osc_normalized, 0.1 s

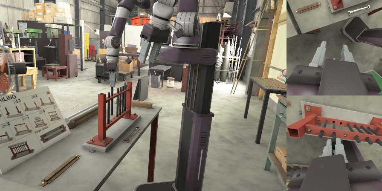R 393 32 301, -1 1 -100, -18 -98 -1, 11. L 297 402 472, 18 -30 -94, -85 -52 0, 42. Base. Camera 490 1166 527, -23 -94 -24, -97 22 5

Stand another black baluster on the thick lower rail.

[0.000, 0.000, -0.049, 0.000, 0.000, 0.000, 1.00, 0.000, 0.000, 0.000, 0.000, 0.000, 0.000, 0.11, 0.000, 0.000, 0.000]
